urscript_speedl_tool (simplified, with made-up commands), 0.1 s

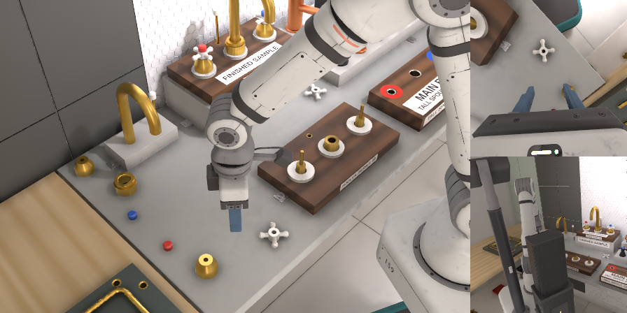R -22 797 640, 1 100 0, 3 0 -100, 58. Base. Camera 894, -2 71 70, 100 3 0

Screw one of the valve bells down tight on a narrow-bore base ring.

speedl(in_tool([-0.149, 0.159, 0.056, 0.00, 0.00, 0.00]), a=5)
rq_move(120)
set_base([0.000, 0.000, 0.00])
